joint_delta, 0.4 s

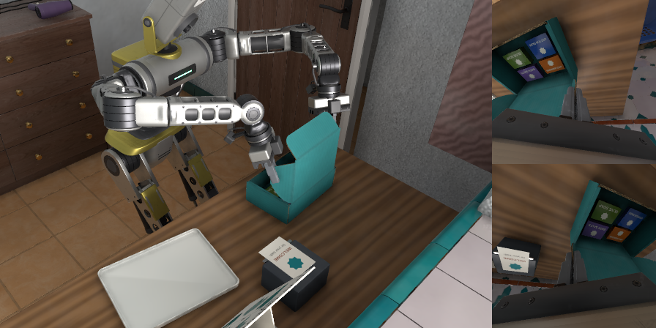R joints 116 32 -111 91 -79 65 29, 539 -109 155, 32 16 -93, -47 88 -1, 2. L joints 99 39 -88 87 -88 77 12, 555 153 154, 30 -21 -93, 59 81 1, 2. Torso joints 332. Base. Camera 1043 -920 928, -47 64 -61, 79 61 3

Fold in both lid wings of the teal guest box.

R541392458487470550905498 L536438460540419545927498 T498 B500500500
